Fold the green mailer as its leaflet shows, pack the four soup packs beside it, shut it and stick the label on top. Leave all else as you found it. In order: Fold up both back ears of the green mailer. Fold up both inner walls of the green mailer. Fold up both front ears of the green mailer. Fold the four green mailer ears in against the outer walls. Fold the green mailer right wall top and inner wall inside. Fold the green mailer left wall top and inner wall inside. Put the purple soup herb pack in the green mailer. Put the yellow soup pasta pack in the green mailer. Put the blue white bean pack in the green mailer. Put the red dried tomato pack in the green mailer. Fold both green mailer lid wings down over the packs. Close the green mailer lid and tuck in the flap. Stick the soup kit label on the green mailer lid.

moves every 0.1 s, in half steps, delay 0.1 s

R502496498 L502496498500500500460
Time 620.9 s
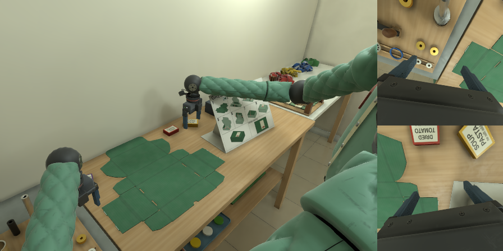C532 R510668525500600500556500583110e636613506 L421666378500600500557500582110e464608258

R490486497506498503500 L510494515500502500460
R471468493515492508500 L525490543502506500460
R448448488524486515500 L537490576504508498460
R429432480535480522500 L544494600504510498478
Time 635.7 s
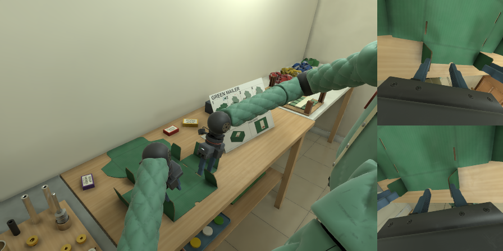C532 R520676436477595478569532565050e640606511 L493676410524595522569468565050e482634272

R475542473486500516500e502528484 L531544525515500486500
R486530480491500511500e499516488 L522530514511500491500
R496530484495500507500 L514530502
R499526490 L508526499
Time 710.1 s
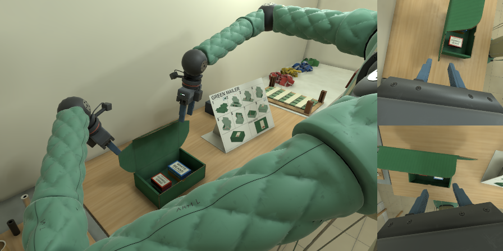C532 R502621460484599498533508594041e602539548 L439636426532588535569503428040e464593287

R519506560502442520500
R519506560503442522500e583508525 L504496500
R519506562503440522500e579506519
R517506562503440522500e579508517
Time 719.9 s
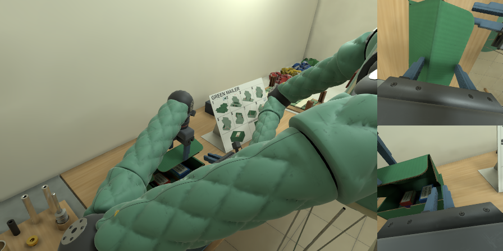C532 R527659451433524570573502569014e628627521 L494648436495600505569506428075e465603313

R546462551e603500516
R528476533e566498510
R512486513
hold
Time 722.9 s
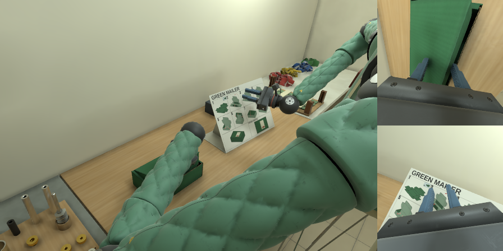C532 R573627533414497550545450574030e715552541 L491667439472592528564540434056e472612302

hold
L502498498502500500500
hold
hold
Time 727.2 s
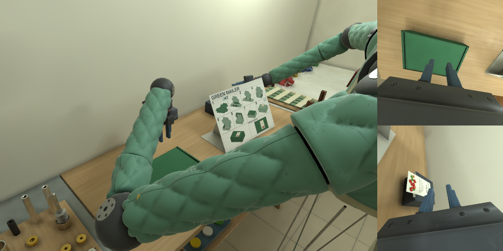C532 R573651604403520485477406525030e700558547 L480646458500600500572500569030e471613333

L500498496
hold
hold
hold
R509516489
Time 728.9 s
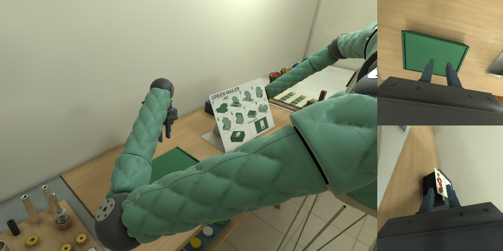C532 R570674596403521485476406524030e691570547 L480647458500600500572500569030e471613333

R500494498500500500470
R500496498
hold
hold
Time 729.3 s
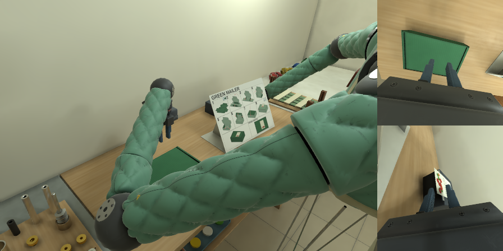C532 R570674596403521485476406524007e691570547 L480647458500600500572500569030e471613333

hold
hold
R502508496
R502502496
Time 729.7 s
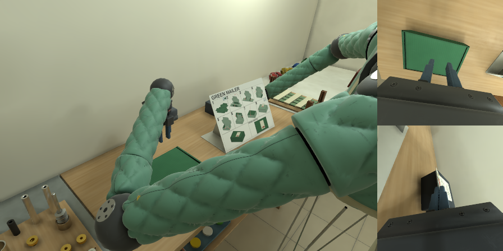C532 R570673596403519485478405524000e691570547 L480647457500600500572500569030e471613333

R500492498
R498478500
R495460505
R489444507
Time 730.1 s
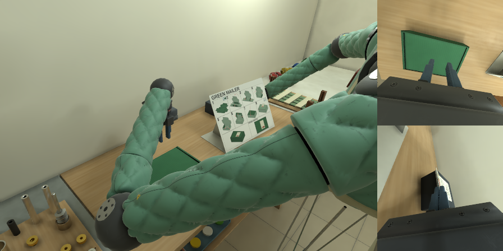C532 R569670597403520485476406524000e693567547 L480647458500600500572500569030e471613333

R485440510
R482432516
R478430521e479476512
R480436518e477472513
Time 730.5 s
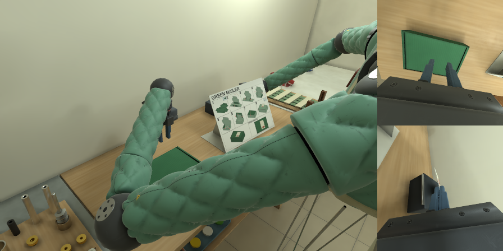C532 R566658600403521485476406524000e694561548 L480646457500600500572500569030e471613332

R484446514e475478513
R493470505
hold
hold
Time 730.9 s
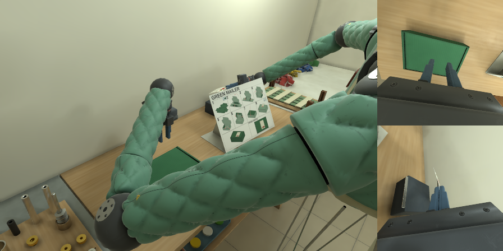C532 R563649603403521485476406524000e694557549 L480647458500600500572500569030e471613333

hold
R496462496500500504500
R490426497503500506500
R486390498503502510500
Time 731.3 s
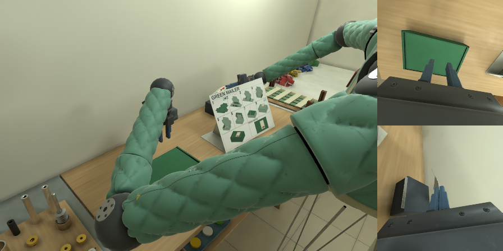C532 R562644603403519485477406524000e696554549 L480647458500600500572500569030e471613332

R481372494503502512500
R479358490504502514500
R480362482503502512500
R485378455503502512500
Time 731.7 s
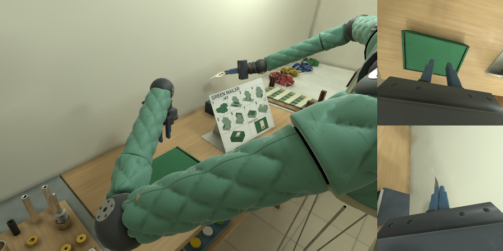C532 R559622602402513487484404522000e703549547 L480646457500600500572500569030e471613332

R491398426503502510500
R498432394503502508500
R505466373
R511494366
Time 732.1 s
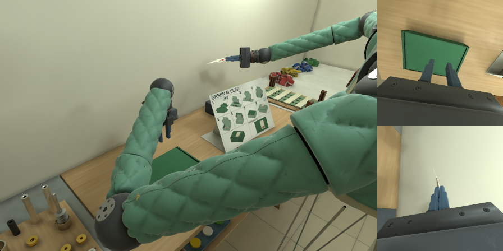C532 R557600585401506489492402520000e717542540 L480647458500600500572500569030e471613332

R510508364
R511512368
R511512366
R513512366
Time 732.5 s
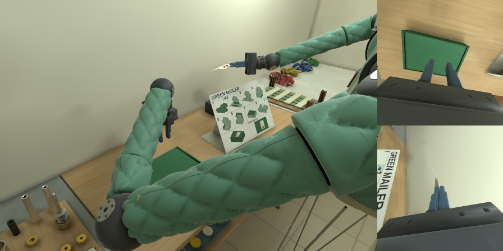C532 R559602557401506490492402520000e724540536 L480647458500600500572500569030e471613333

R512512362
R512510364
R508512364
R496520366
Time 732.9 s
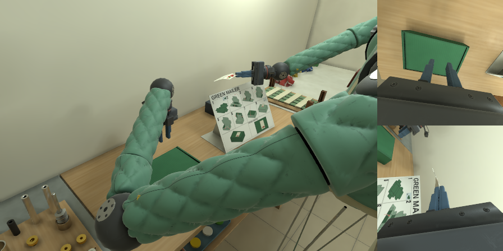C532 R562605532401506489492402521000e727539534 L480647458500600500572500569030e471613333

R482528367502498498500
R466538379
R450548385502498498500e400554554
R434558397502498498500
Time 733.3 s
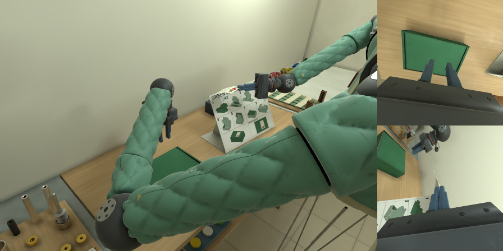C532 R557612501401507489491402520000e714548542 L480646457500600500572500569030e471613333

R423562410502498498500
R417568411502498496500
R418566417502498496500e351576533
R418564419502498496500e350572524
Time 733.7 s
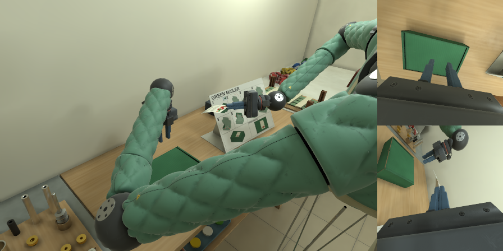C532 R541626483401509488488403519000e684564551 L480647458500600500572500569030e471613333

R418564421502500496500e352572511
R416566417502500496500e353578499
R416566417502498496500e358576488
R416566419e361574478
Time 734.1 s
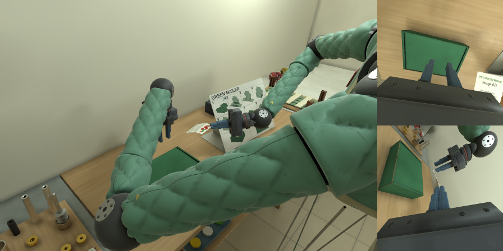C532 R523641466402512487486403518000e653580551 L480647458500600500572500569030e471613333

R419566423502500496500e368568469 L500498498
R419572427504500498500e377570460 L500512498
R424574434504500500500e392568456 L500530498
R451556457504500502500e430550466 L502548498
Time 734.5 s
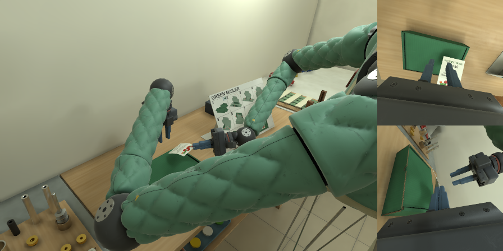C532 R505657450402514487484403517000e628595543 L479649458500600500572500569030e472614333

R476532481504500502500 L502556500
R494512497 L500548500
R500502498 L500536500
L500518500
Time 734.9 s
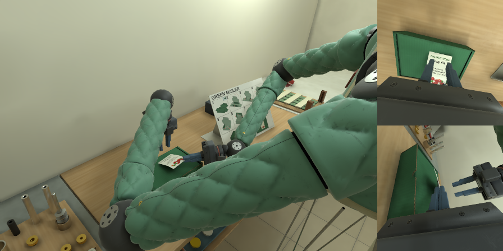C532 R500663446402513487485402515000e624598540 L479659458500600500572500569030e474617332

L500504498
hold
hold
hold
hold
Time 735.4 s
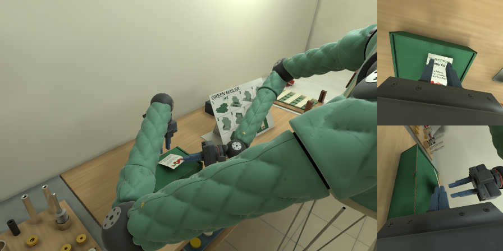C532 R500663446402513487485402515000e624598540 L479662458500600500572500569030e474618332

R502498500
hold
R502498498
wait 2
R500510498496500496500 L502506498
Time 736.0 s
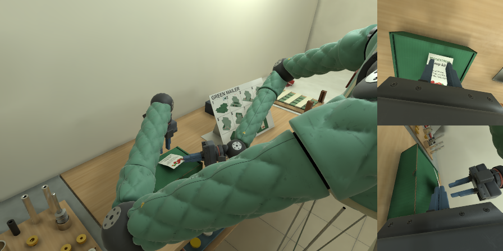C532 R500663446402513487485402515000e624598540 L479662458500600500572500569030e474618332

R500520500489500491500 L502514498
R502522500489500491500 L502522498
R500516500491500493500 L502526500
R500508498 L504524500
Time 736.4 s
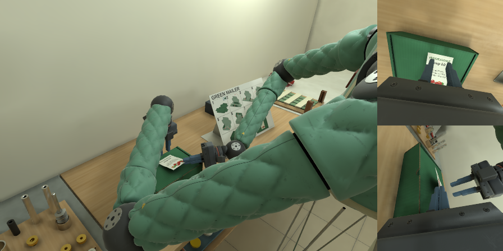C532 R500667447402517486481404520000e625599540 L479665458500600500572500569030e475619332

L502520498
L502524498
L502530498
L502528498
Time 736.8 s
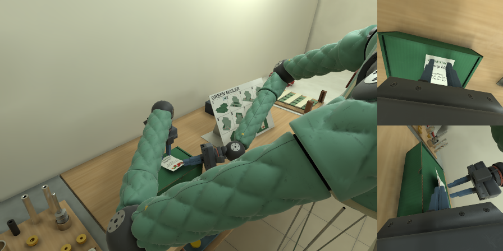C532 R500668447403518486479405522000e625600540 L480671458500600500572500569030e477622332

R502498498500500500516 L500518498500500502500
L500510498
hold
hold
